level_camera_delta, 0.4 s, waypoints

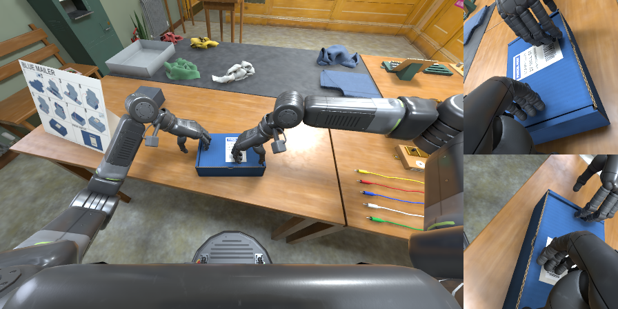R 63 453 291, 15 98 -9, -97 17 19, 58, tips 15 10 124, 21 83 125, 5 82 126, -12 84 122, -27 86 109. L -135 460 348, -1 100 1, -97 -1 -24, 58, tips 15 -10 125, 21 -83 125, 4 -83 125, -12 -84 122, -27 -86 109. Base. Head 0 53. Camera 550, 0 82 57, 100 0 0

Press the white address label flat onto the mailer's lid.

R516501533500500500500t500500500i500500500m498501499r500500500l500500500 L500510499498500503505t500499500i501497500m499493503r500500500l500500500 B500500500 E501499
